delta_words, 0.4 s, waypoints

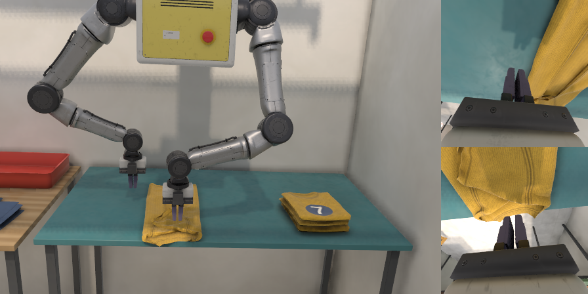R -110 586 1166, 0 100 0, 99 0 12, 7. L -303 586 1410, 0 100 0, 99 0 12, 5. Base. Camera 668, 1 29 96, 100 -5 0

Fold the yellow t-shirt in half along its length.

R right 1 tipaway 0 open 1 L right 1 tipaway 0 open 2 B500538501
